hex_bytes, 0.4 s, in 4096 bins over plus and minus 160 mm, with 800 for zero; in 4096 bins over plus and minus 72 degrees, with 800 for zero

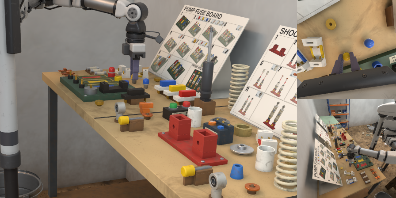R -28 408 1722, 1 100 0, 27 -1 -96, 21. Base. Camera 1208, 2 28 96, 100 -6 0

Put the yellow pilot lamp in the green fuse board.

702868679800800800FFF800800800
